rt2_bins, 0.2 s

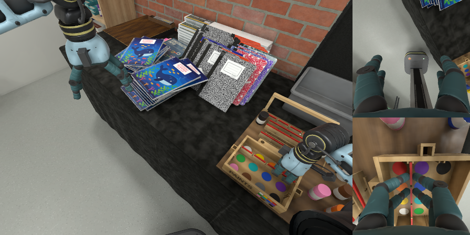R 262 -420 48, 0 1 -100, -56 83 1, 3, tips 19 -10 130, 19 9 131, -19 10 131, -19 -10 131. L 503 96 330, 0 0 -100, 0 -100 0, 112, tips 19 66 131, 19 -66 131, -19 -66 131, -19 66 131. Base. Camera 127 -18 622, 62 -13 -78, -21 -98 0

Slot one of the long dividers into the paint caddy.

0 128 128 131 128 128 128 243 128 128 128 128 128 128 128 128 128 128 128 128 128 128 128 128 128 128 0 128 128 128 128 128 128 128 128 128 128 128 128 128 128 128
